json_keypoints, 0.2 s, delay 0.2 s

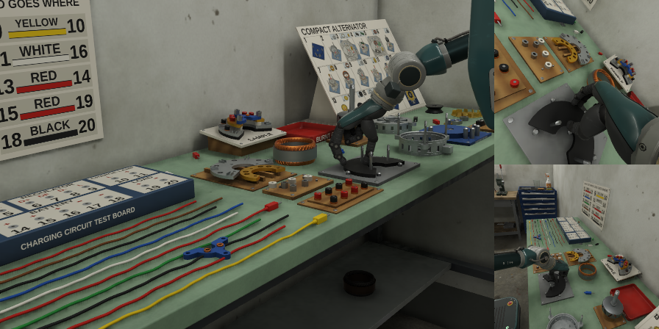R 514 -280 21, 0 1 -100, 91 41 0, 35, tips 14 22 124, 24 70 125, 7 73 125, -10 43 56, -22 42 51. Base. Camera -178 815 368, 66 -71 -27, -74 -67 -4
{"arm": {"points": [514.2, -281.0, 140.7, 489.4, -291.4, 20.6, 539.5, -269.2, 20.8], "thumb": [13.9, 21.7, 124.2], "index": [23.9, 69.7, 124.8], "middle": [6.6, 73.4, 124.9], "ring": [-10.0, 42.8, 56.4], "little": [-21.5, 41.6, 50.9]}, "base": [0.0, 0.0, 0.000]}

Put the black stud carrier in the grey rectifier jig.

{"arm": {"points": [514.6, -281.2, 137.9, 480.3, -295.8, 17.9, 548.3, -265.6, 17.8], "thumb": [14.7, 11.0, 125.0], "index": [23.5, 82.6, 125.7], "middle": [6.0, 83.1, 125.8], "ring": [-9.9, 40.6, 64.9], "little": [-21.5, 39.5, 56.5]}, "base": [0.1, 0.1, 0.000]}
